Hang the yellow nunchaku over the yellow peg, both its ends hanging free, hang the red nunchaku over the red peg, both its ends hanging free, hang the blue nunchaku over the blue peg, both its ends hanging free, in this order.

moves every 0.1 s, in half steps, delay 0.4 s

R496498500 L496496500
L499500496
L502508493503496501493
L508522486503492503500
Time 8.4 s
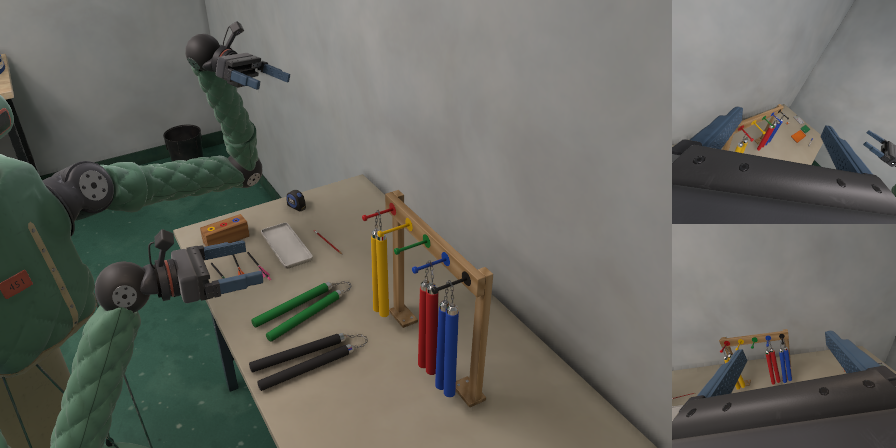C535 R453675475593507536537487408110e347772406 L454648613583518447451477416110e409750696

L514538480504488505492
L524558472507484506500
R497496499 L531572465509480507491
L536586459510478509500e486508508
L538592458511478511491e488504509
L537596456511478511500e491496510
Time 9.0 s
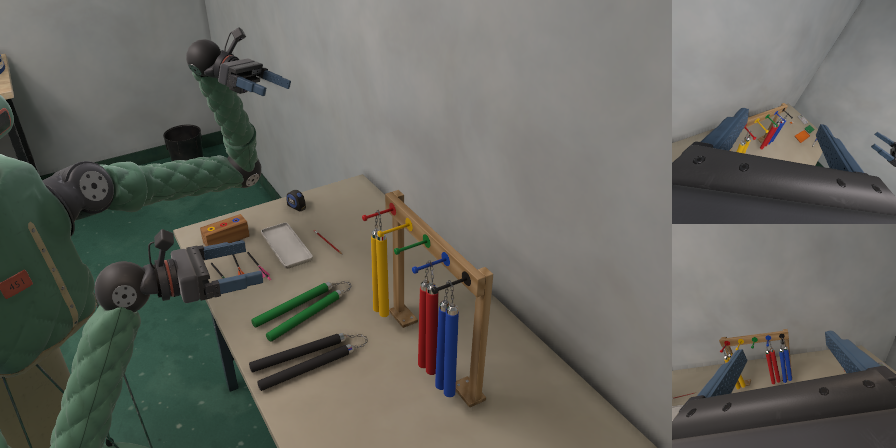C535 R453675475593507536537487408110e347772406 L457655610585522452457478413095e407752697

L537598456510478509490
L534598459510480509500
L532598460508480510491e503484507
L531600463507482508500e509490495
L530600461507484508491e516504485
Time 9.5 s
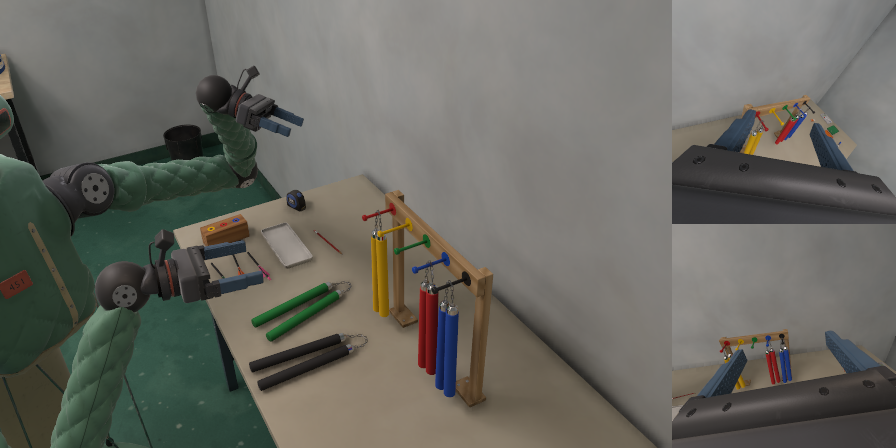C535 R453675475593507536537487408110e347772406 L467678599590533472476484404068e404751700

L529604463507484508500e520520475
L528602466507484506491e523538464
L526606467507486506500e520554458
L525602469507488506494e516558458
L524604474507488506500e510562458
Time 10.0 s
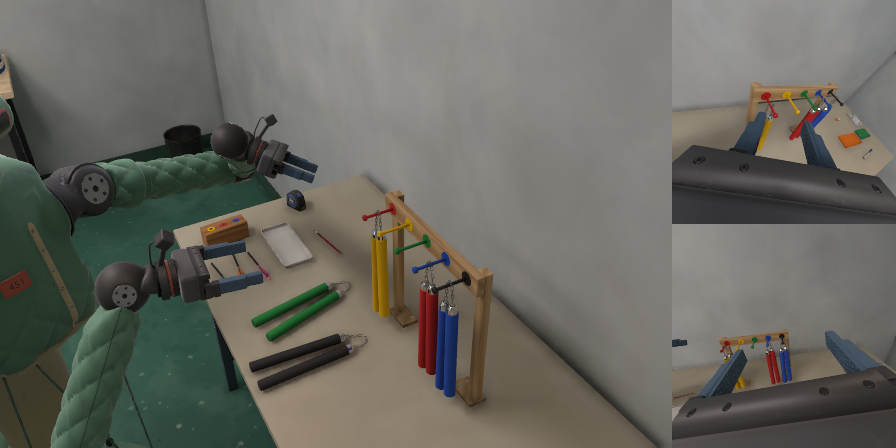C535 R453675475593507536537487408110e347772406 L477705589591541490493490401049e406749698

L521604477504488505500e501560463
L520606480504490505500e494558468
L520610484504492505500e490556474
L521610492503492503500e484552480
L518614497503492503500e478548487
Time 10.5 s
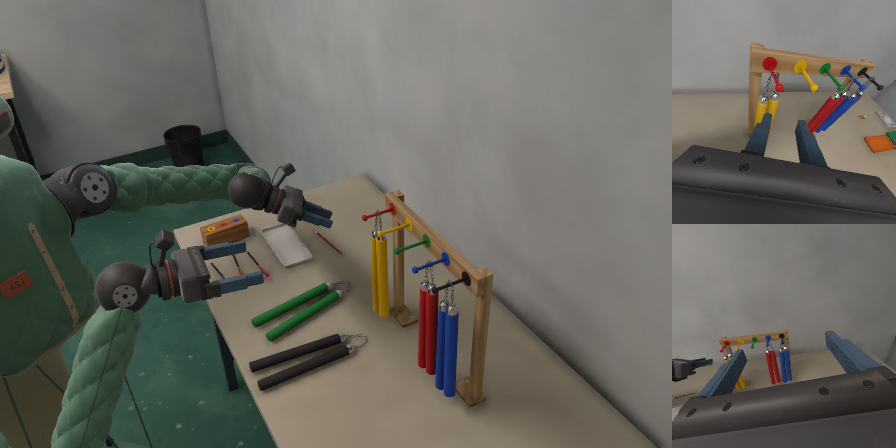C535 R453675475593507536537487408110e347772406 L484733582589546504506495400034e409763690

L518608508503494501500e473536497
L517606517503496501500e468528506
L516606530503496501500
L514594544501496502500
L513574551
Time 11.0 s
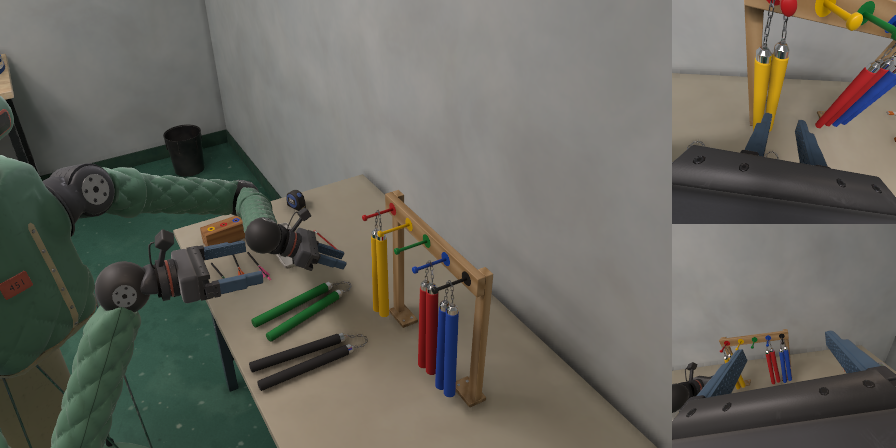C535 R453675475593507536537487408110e347772406 L490762579587548512514499401034e403774687

L512552549
L509532541
L504518528
L501506515
hold
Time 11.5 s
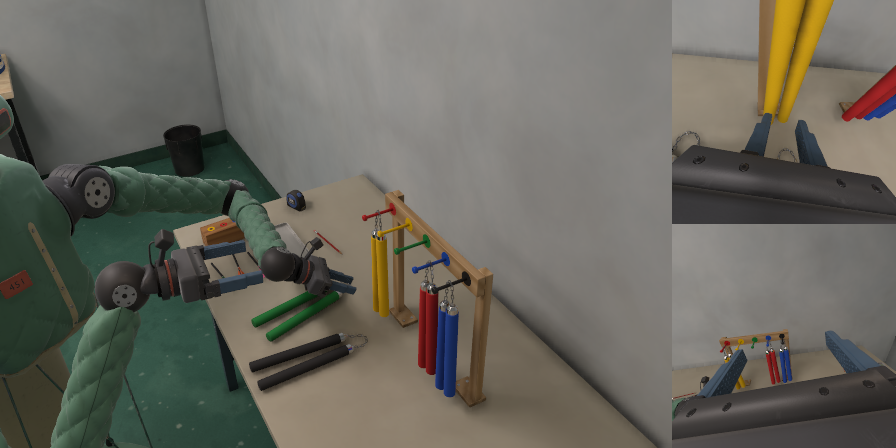C535 R453675475593507536537487408110e347772406 L495786589586549515517500401034e394772696

hold
hold
hold
L496496501
L494494500
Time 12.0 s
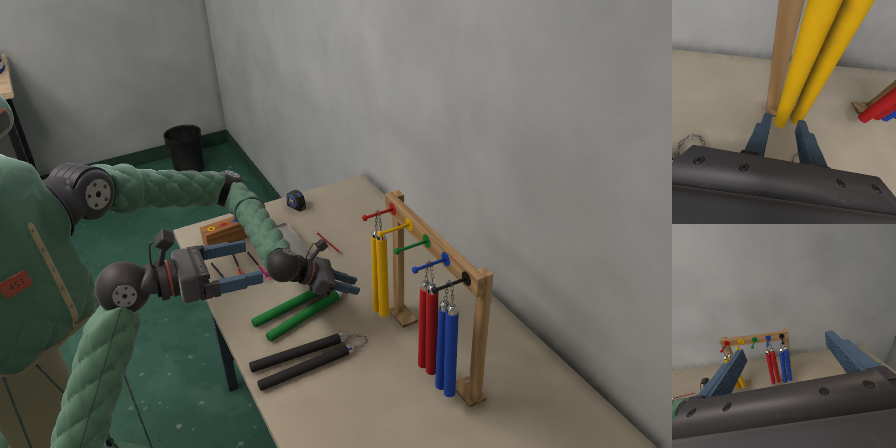C535 R453675475593507536537487408110e347772406 L496791594586549515517500401034e393769699

hold
L496492500
L497494499
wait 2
L510498503
L523498504
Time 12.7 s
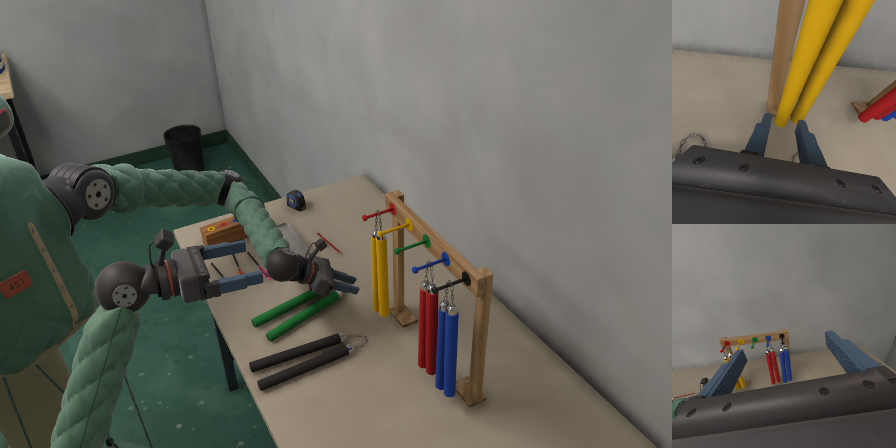C535 R453675475593507536537487408110e347772406 L496790594586549514517500401034e393769699

L534498504
L536498505502500499500
L536498505
L532498505e511520479
L527496505
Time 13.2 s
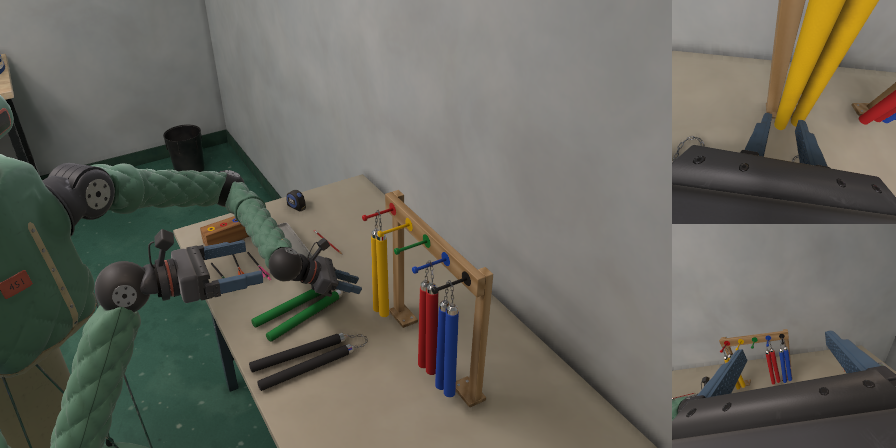C535 R453675475593507536537487408110e347772406 L499790594586549515517500401034e394770698

L526494505
L524494506
L521496505
L511496502
L504496500
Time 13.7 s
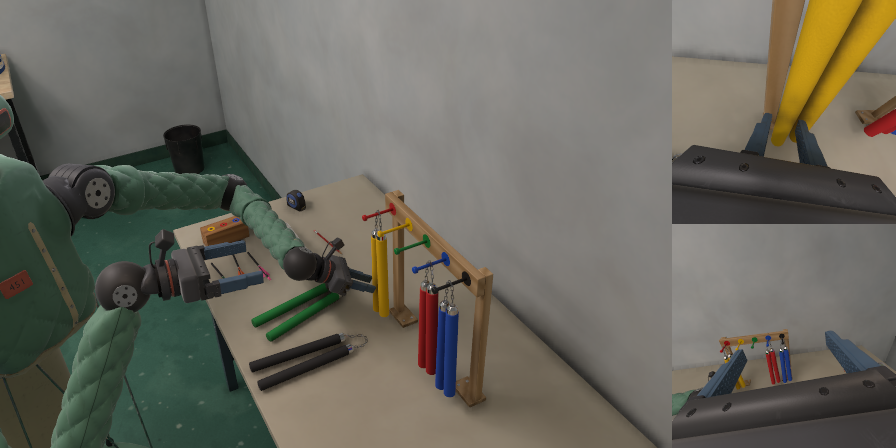C535 R453675475593507536537487408110e347772406 L508791596586549515517501401034e396771695

hold
L497496499500500500481
hold
hold
hold
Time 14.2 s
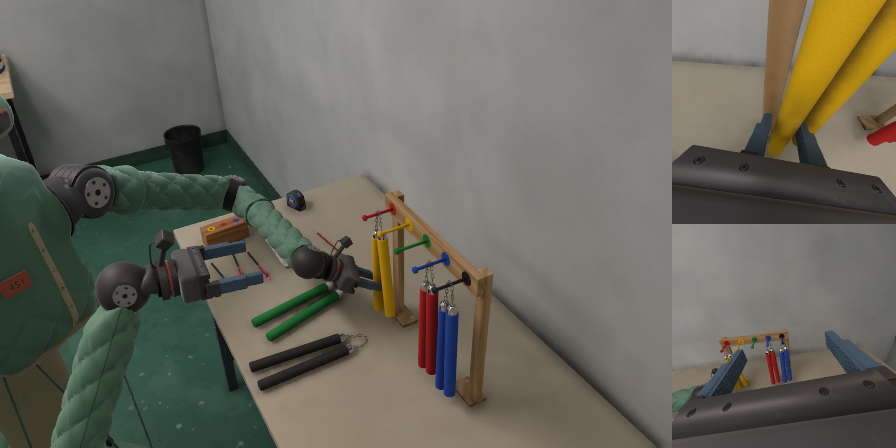C535 R453675475593507536537487408110e347772406 L513791597586549515517501401034e397771694

hold
hold
hold
hold
L481482496494498507500
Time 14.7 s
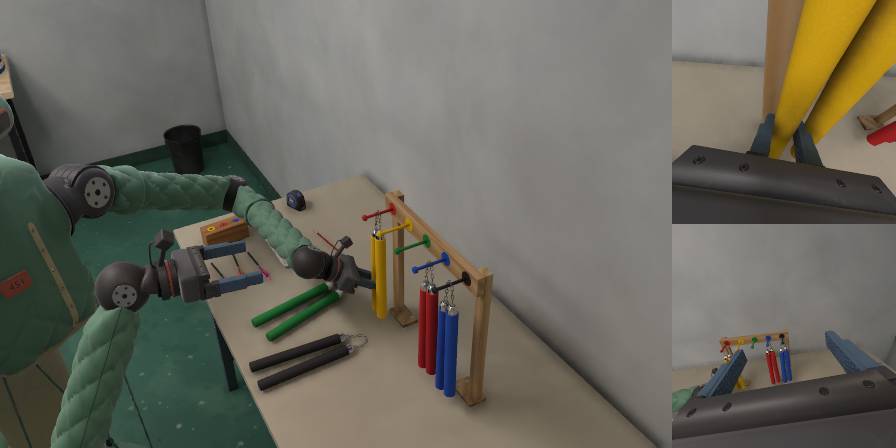C535 R453675475593507536537487408110e347772406 L513791596586549515517501401027e397771694

L466466494489498515500
L452450492485498523500
L446438493485498527500
L440428495488496530500
L437420498493496533500e527478492
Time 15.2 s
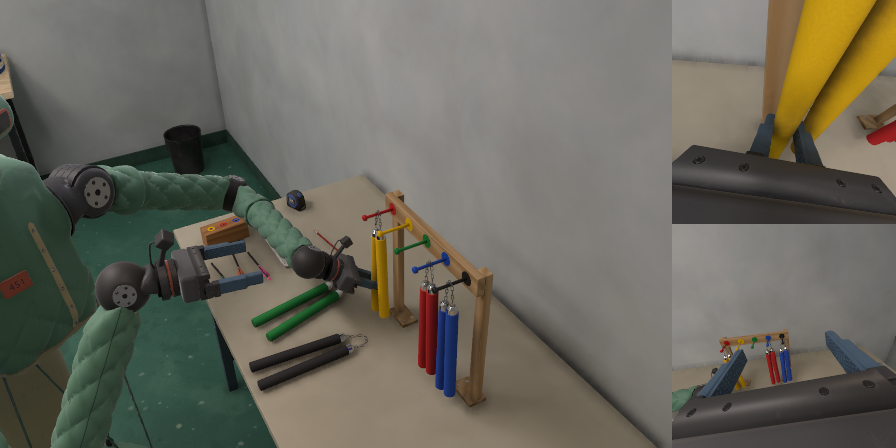C535 R453675475593507536537487408110e347772406 L511789596584552514518499402027e397770695

L439416502500496534500e536482482
L442412505509496535500e547482471
L449410507517496534500e559484458
L457418506520496531500
L468436501517496523500
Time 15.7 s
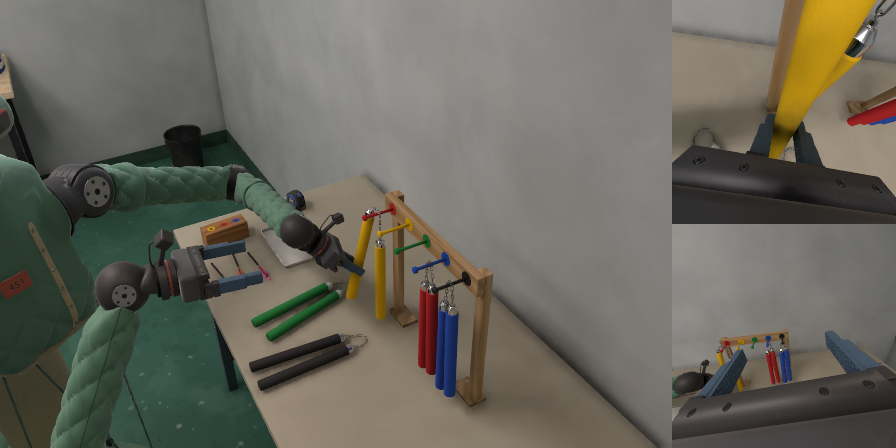C535 R453675475593507536537487408110e347772406 L495771595566575511521496402027e401761697

L481458494514498514500e541478474
L487468494510498509500e536446493
L488470496509500507500e531416508
L488472496509500507500e528416506
L488474490507500508500e529426498
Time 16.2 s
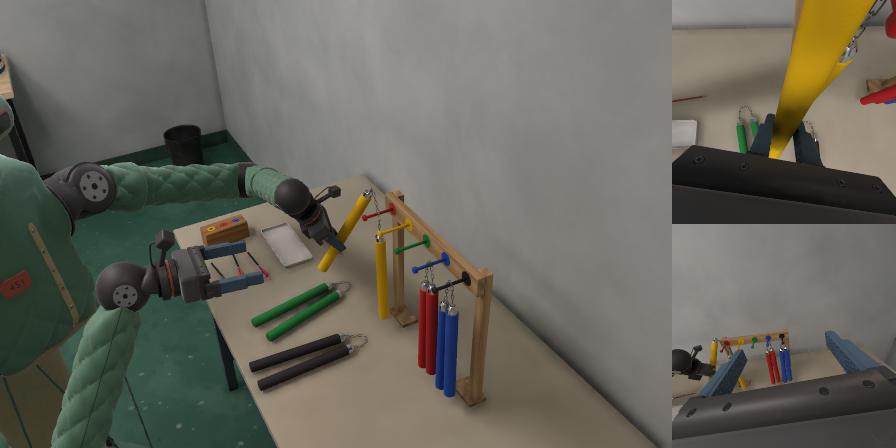C535 R453675475593507536537487408110e347772406 L486755596547585523523514404027e413756689

L491478482505500507500e530438489
L492480479504500505500e528446485
L495488470498500501500e524462484
L500496460489500493500e518476487
L509504450478502487500e511494489
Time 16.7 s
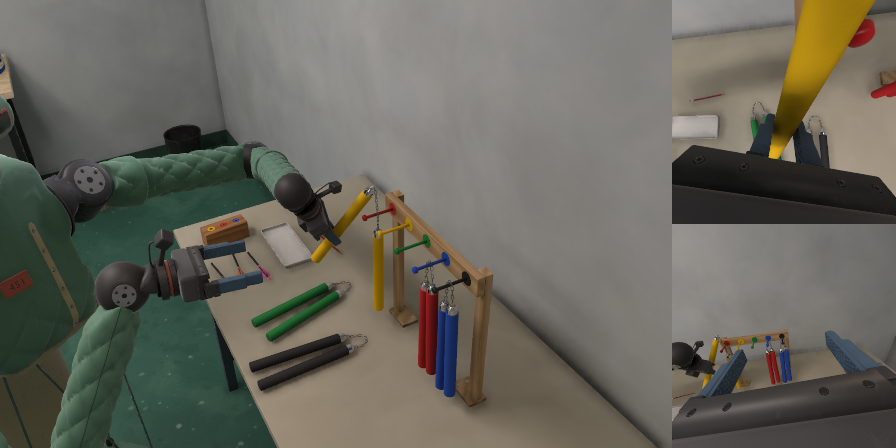C535 R453675475593507536537487408110e347772406 L484749594540586531521524405027e420735691

L515510443470502484500
L520512439467502480500
L524510440468502478500
L524508444473502480500
L521504449478504483500
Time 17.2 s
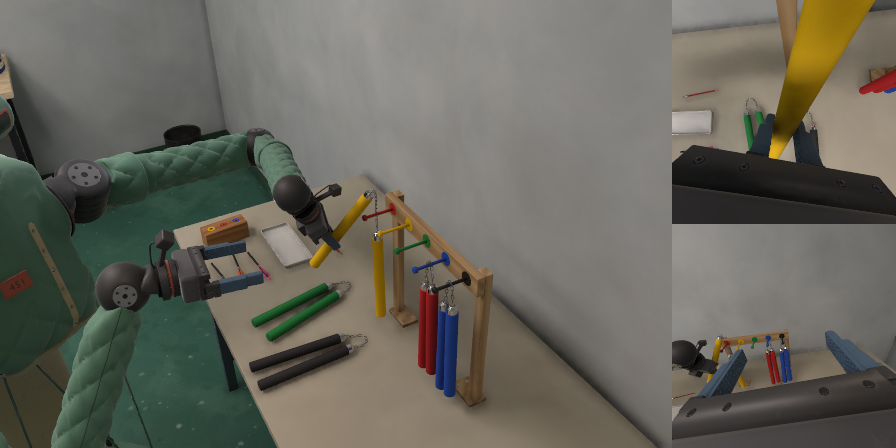C535 R453675475593507536537487408110e347772406 L485749585544587523522515403027e423729689

L512500465487502488500
hold
hold
hold
hold
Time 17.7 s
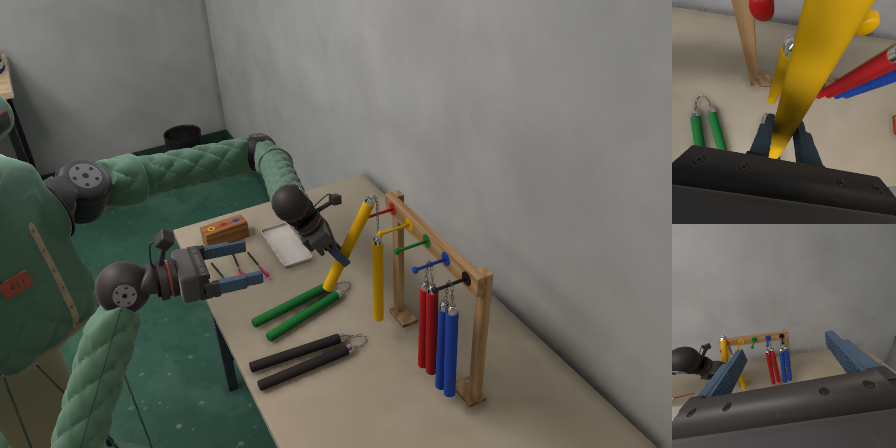C535 R453675475593507536537487408110e347772406 L491752571557582502520489403027e424733687

hold
hold
hold
hold
hold
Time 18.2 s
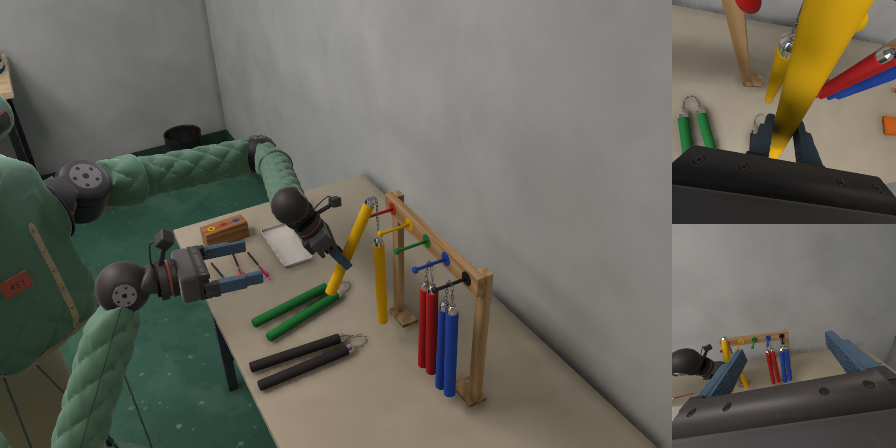C535 R453675475593507536537487408110e347772406 L492752570557582501520487403027e424733687

hold
hold
hold
hold
hold
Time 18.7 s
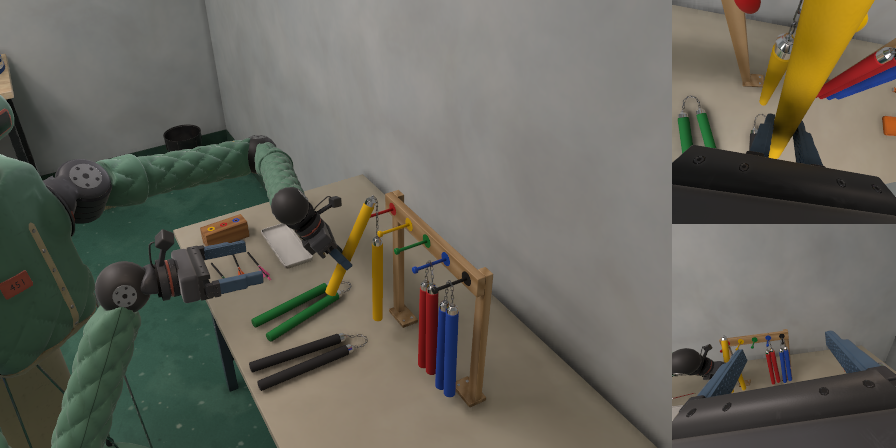C535 R453675475593507536537487408110e347772406 L492752570557582501520487403027e424733687

hold
hold
hold
hold
hold
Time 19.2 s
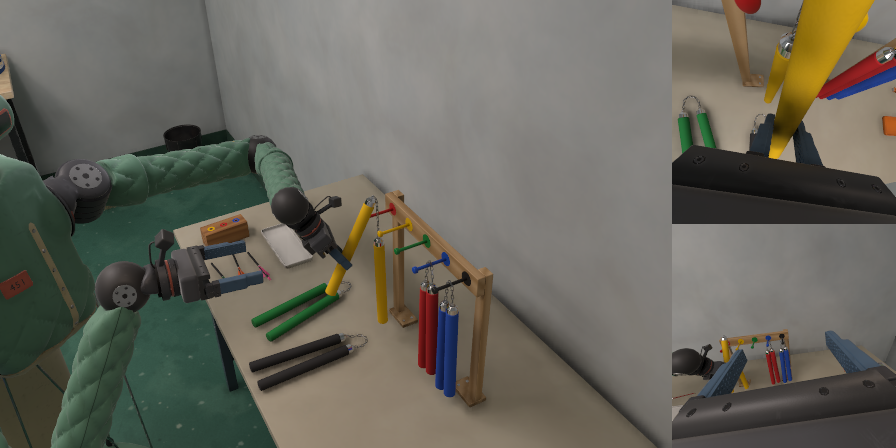C535 R453675475593507536537487408110e347772406 L492752570557582501520487403027e424733687

hold
hold
hold
hold
hold
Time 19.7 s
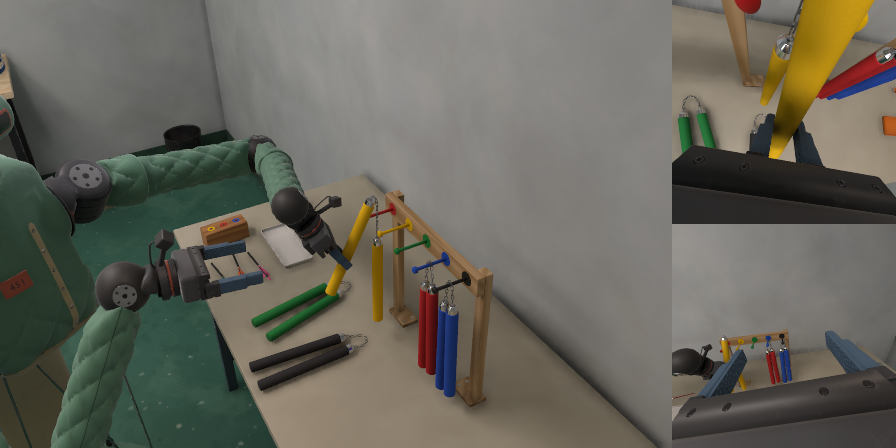C535 R453675475593507536537487408110e347772406 L492752570557582501520487403027e424733687

hold
hold
L505492479492502497500
L515488460483502494500
L524484444474502488500
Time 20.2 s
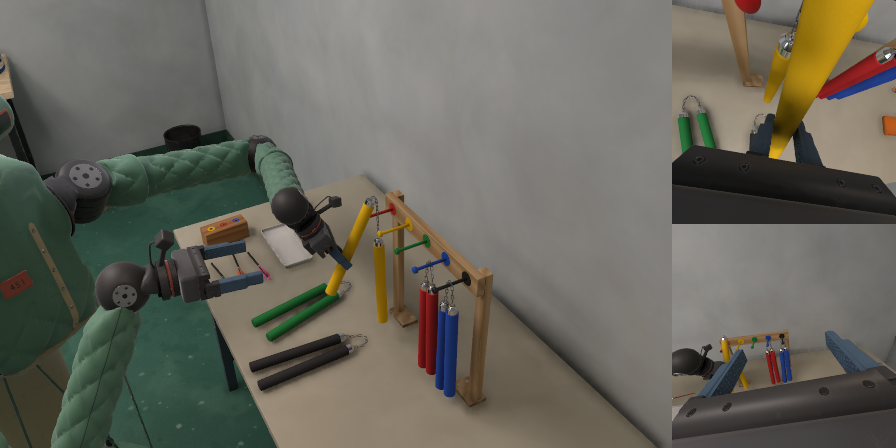C535 R453675475593507536537487408110e347772406 L492752570557582501520487403027e424733687

L527480441469502486500
L529478440466502483500
L530476448466502483500
L530480454473502485500
L531484463481500488500
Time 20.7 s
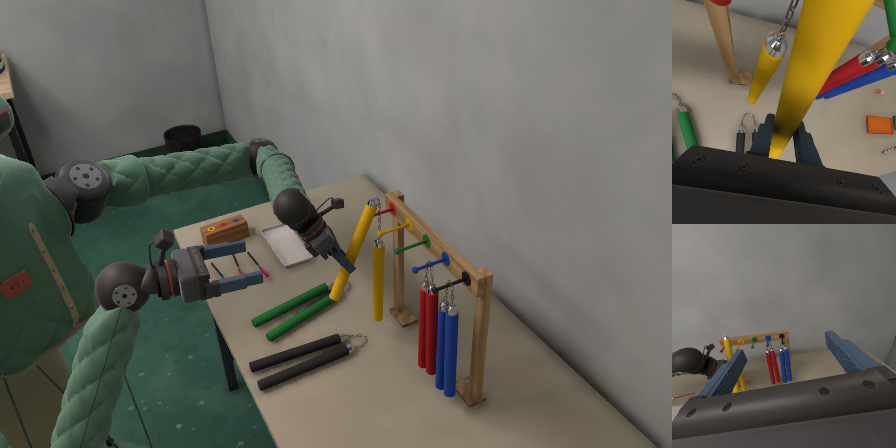C535 R453675475593507536537487408110e347772406 L496751562561578490518473405027e425737684

L530502472496498495500
L528518483509498501500
L524538495523498504500
L519550510532496505500
L517564521537494503500
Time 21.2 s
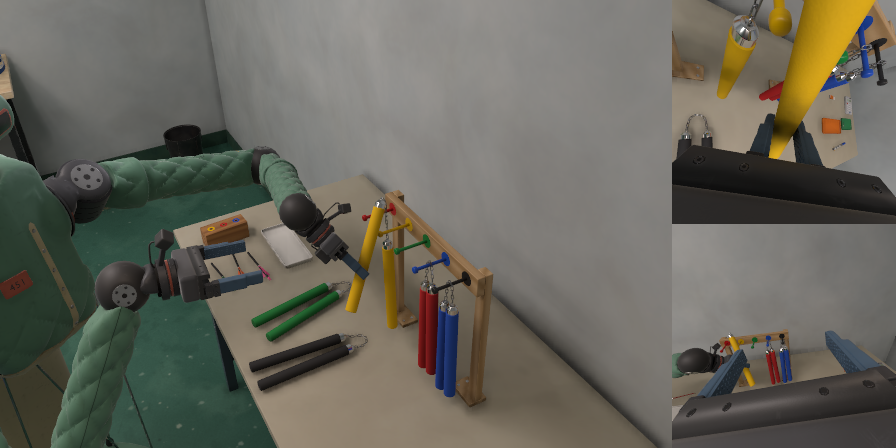C535 R453675475593507536537487408110e347772406 L504747550569567472514450414027e427742680

L516570530539494500500
L519576540537496497500
L521578545536498493500
L527576550530498484500
L530570546525500476500
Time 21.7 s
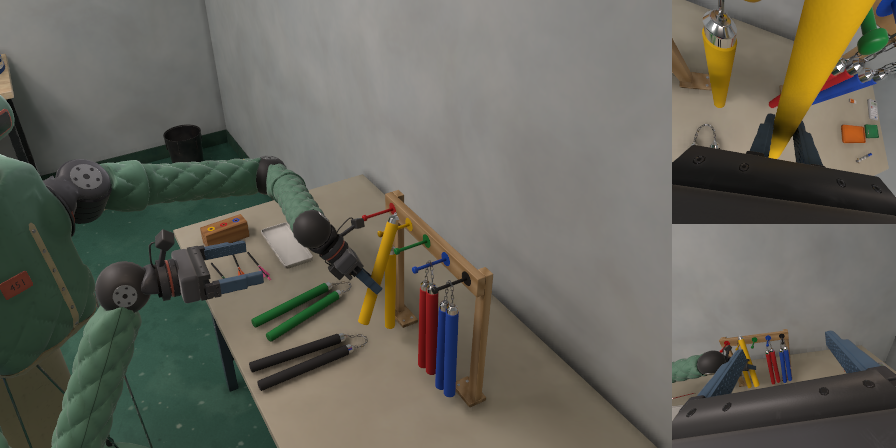C535 R453675475593507536537487408110e347772406 L510760552567574491518472406027e431745673

L536564544521502471500
L538556539516502470500
L535540531512502474500
L529530525509502479510
L516512513504502488507
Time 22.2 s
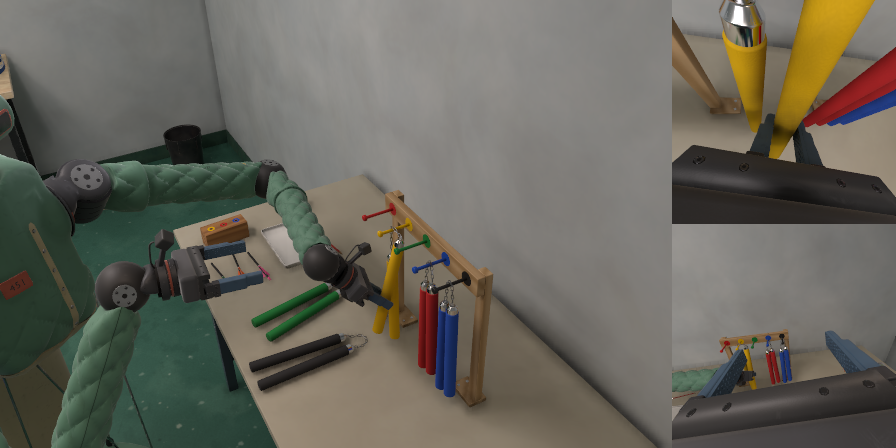C535 R453675475593507536537487408110e347772406 L518781563576563511518496402027e428749675

hold
hold
hold
hold
hold
